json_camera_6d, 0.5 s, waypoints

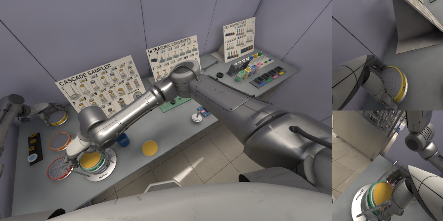R -332 205 538, -2 60 80, -88 38 -30, 93, tips 10 -3 134, 25 106 135, 6 106 136, -11 106 132. L -684 42 774, -1 59 81, -32 76 -56, 100, tips 9 6 134, 25 -111 135, 7 -110 136, -12 -106 131. Base. Camera 1483, 0 -59 -81
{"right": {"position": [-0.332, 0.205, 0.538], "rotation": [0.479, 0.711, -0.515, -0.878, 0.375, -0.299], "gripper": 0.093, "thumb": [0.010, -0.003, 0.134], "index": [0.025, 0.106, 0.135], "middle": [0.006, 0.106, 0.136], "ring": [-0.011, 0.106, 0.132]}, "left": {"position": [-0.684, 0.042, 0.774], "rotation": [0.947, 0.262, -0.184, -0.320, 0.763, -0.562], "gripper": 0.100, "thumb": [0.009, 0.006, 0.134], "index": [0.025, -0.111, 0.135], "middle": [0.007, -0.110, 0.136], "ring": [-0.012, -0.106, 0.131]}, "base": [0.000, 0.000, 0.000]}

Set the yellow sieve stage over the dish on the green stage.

{"right": {"position": [-0.331, 0.143, 0.454], "rotation": [0.472, 0.713, -0.518, -0.882, 0.373, -0.289], "gripper": 0.093, "thumb": [0.010, -0.004, 0.134], "index": [0.024, 0.105, 0.135], "middle": [0.007, 0.107, 0.136], "ring": [-0.011, 0.106, 0.132]}, "left": {"position": [-0.684, -0.020, 0.688], "rotation": [0.945, 0.268, -0.188, -0.327, 0.764, -0.556], "gripper": 0.083, "thumb": [0.008, -0.024, 0.136], "index": [0.024, -0.091, 0.139], "middle": [0.007, -0.099, 0.136], "ring": [-0.012, -0.106, 0.131]}, "base": [0.000, 0.001, 0.000]}
